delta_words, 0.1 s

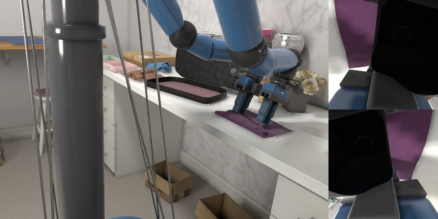R 367 346 958, -32 93 -20, 79 37 49, 22. L 306 347 1056, -32 93 -20, -79 -37 -49, 22. Base. Camera 1126, 2 32 95, 100 -6 0

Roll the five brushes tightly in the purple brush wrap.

R left 3 up 7 near 2 tipaway 2 tipright 3 close 22 L left 3 up 8 near 2 tipaway 2 tipright 3 close 22 B500500500
